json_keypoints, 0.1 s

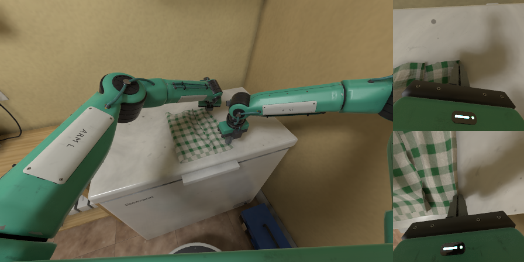R 567 -164 864, 11 3 -99, 27 -96 0, 2. L 811 -93 866, 54 0 -84, -2 -100 -1, 2. Base. Camera 135 -5 1368, 70 -3 -71, -4 -100 0
{"right": {"points": [553.8, -167.1, 983.4, 563.5, -153.1, 864.1, 569.6, -174.3, 864.1]}, "left": {"points": [746.1, -93.1, 967.3, 810.9, -104.4, 866.3, 811.4, -82.4, 866.6]}, "base": [0.0, 0.0, 0.000]}

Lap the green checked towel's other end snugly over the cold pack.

{"right": {"points": [554.0, -166.8, 980.3, 563.6, -153.9, 860.9, 569.1, -173.1, 861.0]}, "left": {"points": [747.3, -92.2, 963.4, 811.5, -102.3, 862.1, 811.9, -82.2, 862.3]}, "base": [0.2, 0.1, 0.000]}
